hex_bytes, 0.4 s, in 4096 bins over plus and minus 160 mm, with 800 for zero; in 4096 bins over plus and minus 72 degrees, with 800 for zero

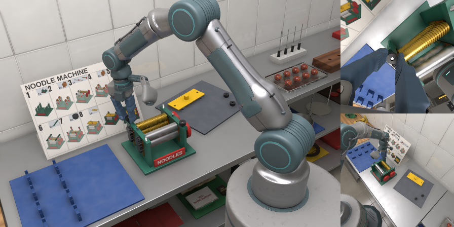R -188 784 1103, 8 100 -4, 90 -9 -43, 23. Base. Camera 928, -3 57 82, 100 5 0

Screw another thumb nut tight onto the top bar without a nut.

7907D27FF80B78AD18FF6800800800
